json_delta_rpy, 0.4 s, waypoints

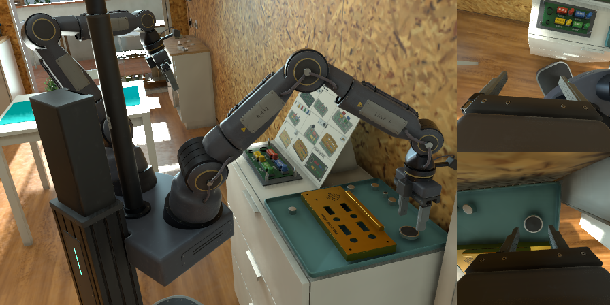R 366 -624 876, 0 1 -100, -56 -83 0, 60. L 336 211 1123, 27 -15 -95, -50 -86 0, 110. Base. Camera -556 -875 1493, 66 62 -43, 66 -75 -7

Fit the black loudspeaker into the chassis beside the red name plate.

{"right": {"position": {"x": -0.1, "y": 1.6, "z": -37.3}, "rotation": {"roll": -0.2, "pitch": 0.0, "yaw": 0.0}}, "left": {"position": {"x": 0.0, "y": 0.2, "z": 0.0}}}
